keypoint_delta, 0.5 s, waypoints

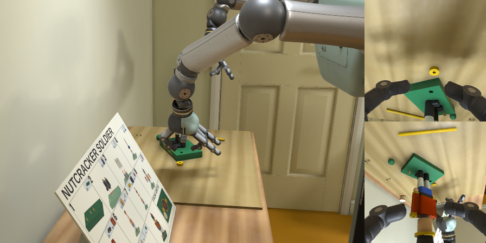R 84 341 1541, -21 85 -48, 91 0 -41, 45, tips 0 -33 129, 23 102 129, 0 30 131, -23 102 129. L 17 510 1225, 6 94 33, -100 4 8, 41, tips 0 33 131, 23 -102 129, 0 -26 131, -23 -102 129. Base. Camera 590, 1 32 95, 100 -2 0

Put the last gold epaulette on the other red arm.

R516497508491503515494503502t500500500i500500500m500500500r500500500 L485553547517498507495498504t500493499i500500499m500502500r500500499 B500500500
